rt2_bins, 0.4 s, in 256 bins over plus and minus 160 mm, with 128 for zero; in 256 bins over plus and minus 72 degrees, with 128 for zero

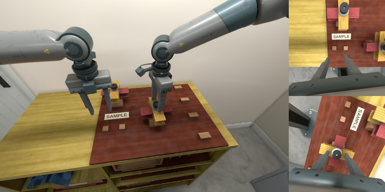R 519 -121 153, 0 0 -100, 98 17 0, 66. L 480 123 191, 0 1 -100, 13 -99 -1, 59. Base. Camera 139 -11 558, 73 -10 -67, -13 -99 0

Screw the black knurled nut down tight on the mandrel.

0 128 128 132 128 128 128 115 128 128 128 128 128 128 137 128 128 128
